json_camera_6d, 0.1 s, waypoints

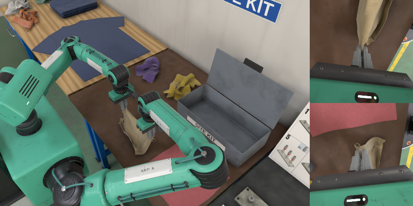R -17 142 1140, 1 71 71, -79 44 -43, 5. L -149 22 1260, 3 69 72, -79 46 -41, 4. Base. Camera 1012, -2 -70 -71
{"right": {"position": [-0.017, 0.142, 1.140], "rotation": [0.613, 0.556, -0.561, -0.790, 0.439, -0.428], "gripper": 0.005}, "left": {"position": [-0.149, 0.022, 1.260], "rotation": [0.615, 0.557, -0.558, -0.788, 0.459, -0.410], "gripper": 0.004}, "base": [0.000, 0.000, 0.000]}

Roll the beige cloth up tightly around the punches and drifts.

{"right": {"position": [0.003, 0.116, 1.132], "rotation": [0.613, 0.556, -0.562, -0.790, 0.439, -0.427], "gripper": 0.007}, "left": {"position": [-0.128, -0.005, 1.251], "rotation": [0.615, 0.557, -0.558, -0.788, 0.460, -0.410], "gripper": 0.000}, "base": [0.000, 0.000, 0.000]}
